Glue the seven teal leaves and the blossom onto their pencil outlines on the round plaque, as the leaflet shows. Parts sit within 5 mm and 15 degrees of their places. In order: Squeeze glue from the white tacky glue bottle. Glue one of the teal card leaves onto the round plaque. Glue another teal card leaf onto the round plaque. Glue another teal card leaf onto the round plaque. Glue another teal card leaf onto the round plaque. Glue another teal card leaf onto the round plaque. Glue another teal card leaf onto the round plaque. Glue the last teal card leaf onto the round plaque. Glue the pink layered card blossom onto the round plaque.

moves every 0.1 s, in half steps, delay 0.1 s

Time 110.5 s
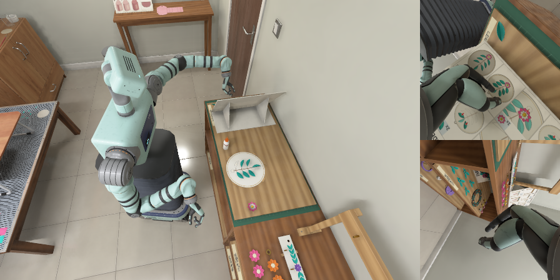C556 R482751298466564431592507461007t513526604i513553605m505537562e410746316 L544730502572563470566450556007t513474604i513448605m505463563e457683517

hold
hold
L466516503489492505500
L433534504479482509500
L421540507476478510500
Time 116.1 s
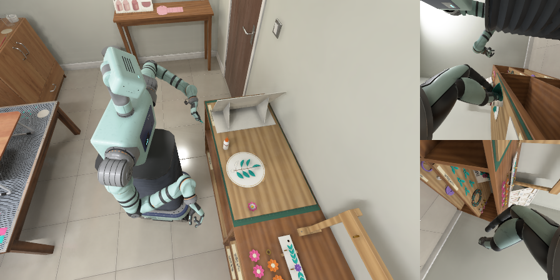C556 R482751298466564431592507461007t513526604i513553605m505537562e410746317 L489745450553572455518543589000t513465604i514455605m505463557e413698520

L532486397483476507500
L535486397484476506500
L537486396487476505500
L539486398488474503500
L541486401490470500500
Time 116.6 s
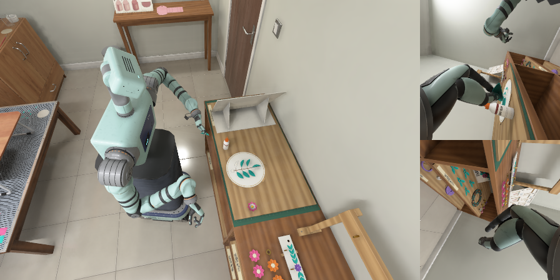C556 R482751298466564431592507461007t513526604i513553605m505537562e410746317 L499743422558569457495556583000t513465604i514455605m505463557e437704517

L546490405494468501500
L548494406500468500500
L545496407504468501500
L545496409507466500500e570568392
L546498415513464499500e557564383
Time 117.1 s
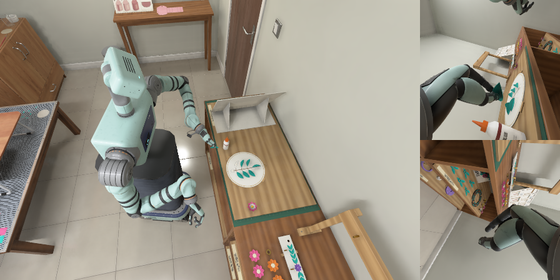C556 R482751298466564431592507461007t513526604i513553605m505537562e410746317 L513741397569568474470559575000t513465604i514455605m505463557e464717495

L545500424514466500500e542558380
L542502434516466502500e528548382
L540502445519468504500
L537504452521470505500
L536506460521470505500
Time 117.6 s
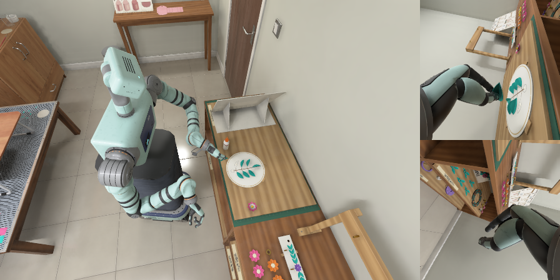C556 R482751298466564431592507461007t513526604i513553605m505537562e410746317 L525743381570571507446547570000t513465604i514455605m505463557e472729465

L535508468523470506500
L532510476523472509500
L530512482523472512500
L531514488523472512500
L528516495523474512500
